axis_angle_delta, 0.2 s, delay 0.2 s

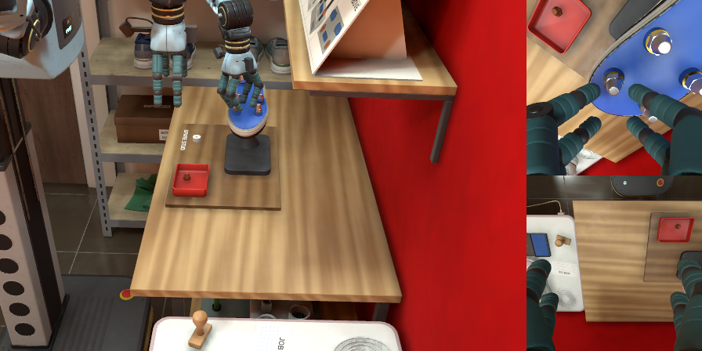R 359 -200 418, 0 0 -100, 0 100 0, 112, tips 19 -66 131, 19 66 131, -19 66 131, -19 -66 131. L 500 58 249, 9 -11 -99, 76 64 0, 25, tips 18 20 131, 19 -20 131, -19 -21 131, -19 21 131. Base. Camera 496 -1264 940, 4 82 -57, 100 -2 5

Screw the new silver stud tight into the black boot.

right position: 0.0 0.0 0.0; rotation: -0.18 -0.98 0.02 0.1
left position: 0.6 0.9 -1.2; rotation: -0.01 0.00 1.00 35.6; thumb: 0.0 0.0 0.0; index: 0.0 0.0 0.0; middle: 0.0 0.1 0.0; ring: 0.0 0.0 0.0
base: 0.0 0.0 0.0
